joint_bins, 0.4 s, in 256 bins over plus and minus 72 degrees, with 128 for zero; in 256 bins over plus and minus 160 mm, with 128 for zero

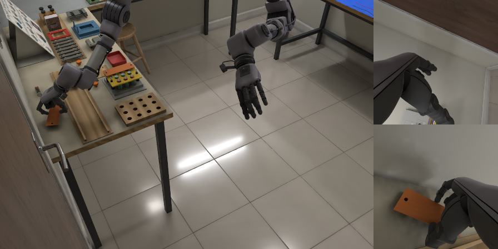R joints 16 13 40 -33 -47 91, 463 -500 823, 1 -3 -100, 31 -95 3, 27, tips 14 18 109, 23 75 110, 5 45 63, -12 42 56, -28 40 51. L joints -10 20 122 159 57 -169, 480 332 1080, 34 53 -78, -92 2 -39, 96, tips 15 12 123, 26 -105 124, 5 -106 125, -16 -106 122, -40 -102 103. Torso joints 659. Base. Camera 1303 415 1778, -68 -25 -69, -33 94 -2

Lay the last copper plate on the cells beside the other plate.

99 133 181 148 124 88 31 128 128 128 128 128 128 128 128 128 128 128 128 128 128 128 128 128 128 128 128 128 255 128 128 128 128 128 128 128 128 128 128 128 128 128 128 128 128 128 128 128
